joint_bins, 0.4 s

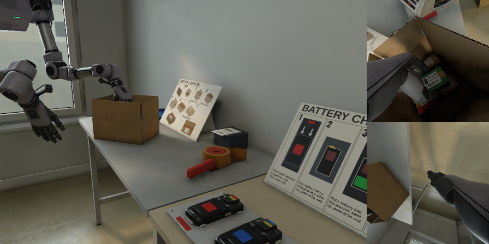R joints 17 2 82 48 -108 77, 443 -109 191, -36 92 -14, 13 -10 -99, 30, tips 56 104 74, 30 143 97, 5 154 102, -20 144 97, -44 122 85. L joints 6 1 91 10 -71 -4, 485 245 121, -18 -10 -98, -98 11 17, 41, tips 15 -18 124, 23 -74 125, 5 -74 125, -11 -40 59, -27 -38 54. Torso joints 646. Base. Camera 1283 -845 434, -36 89 -26, 93 38 1

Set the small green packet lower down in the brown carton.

128 128 128 128 128 128 78 128 128 128 128 128 128 128 128 128 128 128 128 128 128 128 124 113 115 103 147 151 70 128 128 128 128 128 128 128 128 128 128 127 127 128 127 126 128 128 128 128
